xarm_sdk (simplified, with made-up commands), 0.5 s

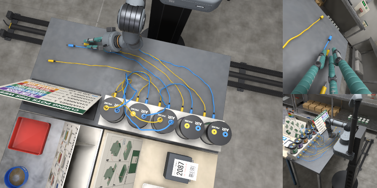R 332 -415 34, -4 -86 -50, -2 -50 86, 24. Base. Camera 769 -69 1058, -20 -1 -98, -19 98 3
arm.set_servo_cartesian([332.0, -415.2, 34.1, 120.3, 0.3, -2.3])
arm.set_gripper_position(160)
base.move(0.0, 0.0, 0.0)

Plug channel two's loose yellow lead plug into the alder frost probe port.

arm.set_servo_cartesian([327.5, -417.0, 28.0, 120.2, 0.2, -4.4])
base.move(0.0, -0.1, 0.0)
